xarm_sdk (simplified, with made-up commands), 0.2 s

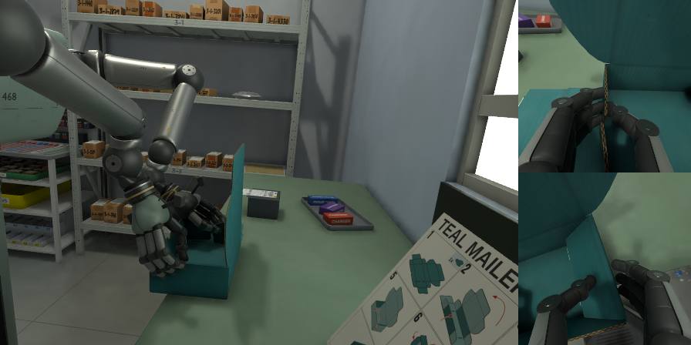R 534 -117 873, 51 -5 -86, -20 -98 -6, 27, tips 0 -21 143, 23 19 145, 0 24 146, -23 27 147. L 566 126 848, 85 -3 -53, -3 -100 2, 0, tips 0 8 144, 23 -7 145, 0 -7 146, -23 -6 146. Base. Camera 737 -710 1218, -8 97 -23, 99 9 7
right.set_servo_cartesian([533.7, -116.6, 872.9, -175.8, -30.7, -13.8])
right.set_gripper_position(184)
right.move_thumb(0.0, -21.4, 142.9)
right.move_index(23.0, 18.6, 144.9)
right.move_middle(0.0, 23.6, 146.3)
right.move_ring(-23.0, 27.2, 147.3)
left.set_servo_cartesian([565.7, 126.4, 847.6, 178.3, -57.7, -0.1])
left.set_gripper_position(0)
left.move_thumb(0.0, 8.4, 144.1)
left.move_index(23.0, -7.0, 145.0)
left.move_middle(0.0, -6.7, 146.0)
left.move_ring(-23.0, -6.5, 145.9)
base.move(0.0, 0.0, 0.0)

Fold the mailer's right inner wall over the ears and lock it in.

right.set_servo_cartesian([534.1, -117.8, 867.1, -176.6, -29.9, -13.9])
right.set_gripper_position(209)
right.move_thumb(0.0, -26.4, 144.9)
right.move_index(23.0, 23.6, 145.9)
right.move_middle(0.0, 23.4, 146.6)
right.move_ring(-23.0, 23.2, 146.3)
left.set_servo_cartesian([566.1, 124.8, 840.3, 179.4, -58.6, -0.5])
left.move_thumb(0.0, -12.0, 132.4)
left.move_index(23.0, 3.5, 141.0)
left.move_middle(0.0, 4.7, 140.8)
left.move_ring(-23.0, 2.5, 141.5)
base.move(0.0, -0.1, 0.0)
